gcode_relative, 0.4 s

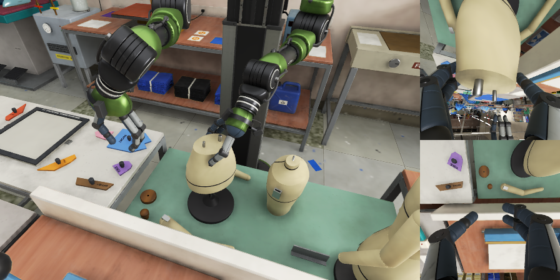R 646 -172 341, 0 0 -100, -7 100 0, 42, tips 0 -30 145, 12 29 146, -12 29 146. L 522 21 266, 17 -53 -83, 95 32 -1, 87, tips 0 52 145, 12 -56 146, -12 -49 147. Base. Camera 1017 173 742, -72 -23 -65, -31 95 1

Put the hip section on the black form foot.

T1 G91 G1 X0.0 Y0.0 Z0.0 A0.0 B0.0 C0.0 S42.7
T2 G91 G1 X-0.1 Y0.1 Z-7.0 A0.0 B0.0 C0.0 S72.5
